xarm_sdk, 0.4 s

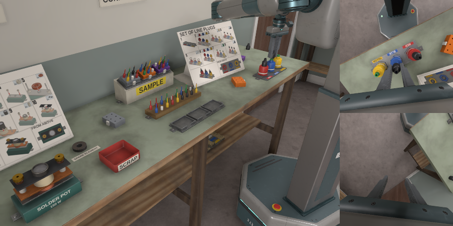R 591 -601 198, 0 0 -100, 48 88 0, 62. L 387 -81 107, 0 0 -100, 0 100 0, 28. Base. Camera -701 1177 651, 75 -41 -52, -47 -88 0
right.set_servo_cartesian([590.9, -600.8, 198.4, -179.9, 0.0, 151.2])
right.set_gripper_position(409)
left.set_servo_cartesian([387.2, -81.0, 107.1, 179.8, 0.1, -179.8])
left.set_gripper_position(185)
base.move(0.0, 0.0, 0.0)

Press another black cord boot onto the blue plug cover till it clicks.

right.set_servo_cartesian([591.0, -600.7, 198.4, -179.9, 0.0, 151.2])
left.set_servo_cartesian([387.2, -80.8, 83.7, 179.8, 0.1, -179.8])
left.set_gripper_position(132)
base.move(-0.1, 0.1, 0.0)
